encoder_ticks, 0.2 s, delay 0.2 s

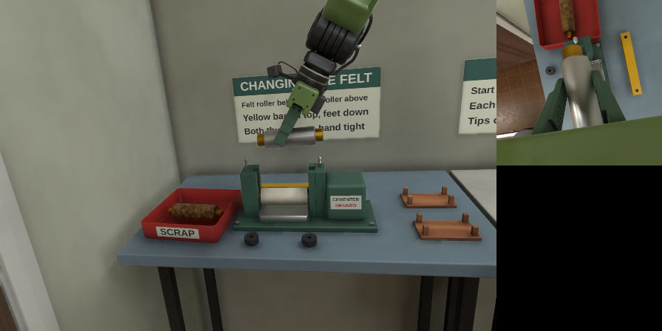R joints -2 40 95 46 36 87, 958 140 189, 26 44 -86, 86 -51 0, 39. Torso joints 594. Base. Camera 246 452 411, 90 -30 -33, -34 -93 -9
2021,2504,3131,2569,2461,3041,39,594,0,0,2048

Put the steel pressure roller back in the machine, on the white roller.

2009,2541,3121,2602,2434,3013,22,594,0,0,2048
